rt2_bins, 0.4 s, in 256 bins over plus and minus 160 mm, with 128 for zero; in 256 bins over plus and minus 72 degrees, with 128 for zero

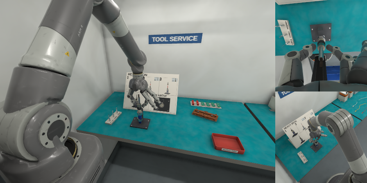R 595 -83 162, 0 0 -100, -14 -99 0, 32, tips 0 -28 175, 30 124 157, 0 27 178, -30 122 159. Base. Camera -97 -284 590, 87 26 -43, 26 -96 -5

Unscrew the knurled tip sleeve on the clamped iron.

0 128 128 128 128 128 44 201 128 128 128 128 128 128 128 128 128 128 128 128 128 128 128
